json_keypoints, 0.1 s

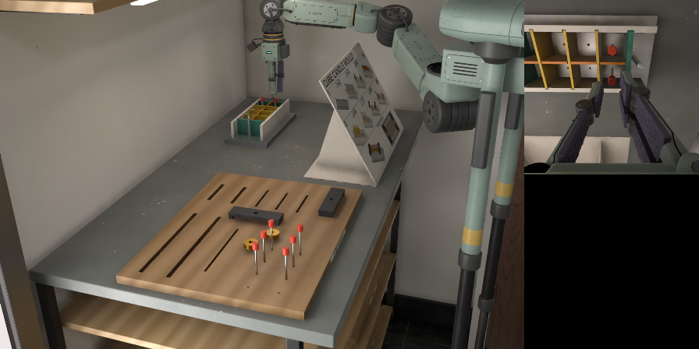R 817 -91 122, -1 0 -100, 25 -97 -1, 20. Base. Camera -243 1460 690, 53 -74 -42, -82 -57 -3
{"arm": {"points": [817.7, -91.5, 241.7, 811.8, -71.4, 121.9, 821.9, -110.5, 121.6]}, "base": [0.0, 0.0, 0.000]}

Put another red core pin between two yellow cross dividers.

{"arm": {"points": [817.6, -91.5, 241.6, 811.7, -71.5, 121.7, 821.9, -110.5, 121.5]}}
